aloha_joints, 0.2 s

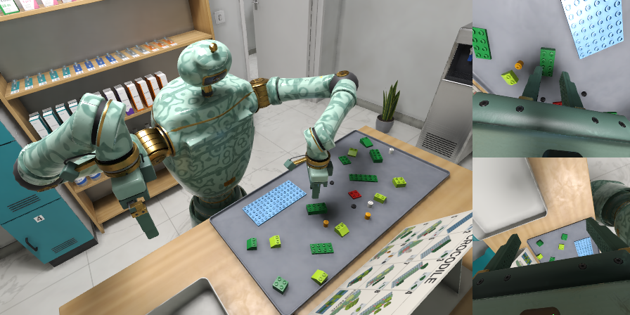R joints 159 59 -108 95 -129 159 -108, 437 -360 1152, -1 -1 -100, -98 22 1, 110. L joints 117 31 -100 106 -112 101 -91, 497 114 898, -1 0 -100, -73 68 1, 30. Torso joints 201. Base. Camera 855 -390 1542, -66 42 -62, 61 78 -13
[2.044, 0.547, -1.745, 1.849, -1.951, 1.771, -1.595, 0.27, 2.776, 1.038, -1.890, 1.663, -2.257, 2.778, -1.893, 1.00, 0.201, 0.000, 0.000, 0.000]

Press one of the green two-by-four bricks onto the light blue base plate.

[1.961, 0.550, -1.763, 1.825, -2.005, 1.704, -1.488, 0.27, 2.768, 1.043, -1.891, 1.652, -2.267, 2.767, -1.834, 1.00, 0.202, 0.000, 0.000, 0.000]
